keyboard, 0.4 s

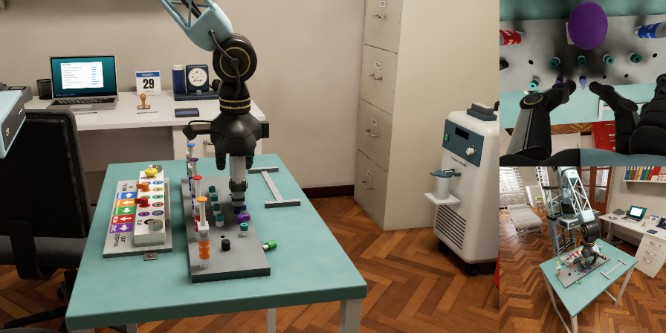R -30 405 962, 0 100 5, -7 -5 100, 23, tips 0 -24 176, 30 124 157, 0 22 178, -30 125 157. Camera 466, 0 34 94, 100 1 0

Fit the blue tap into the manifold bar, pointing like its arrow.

> a1 f11 w1
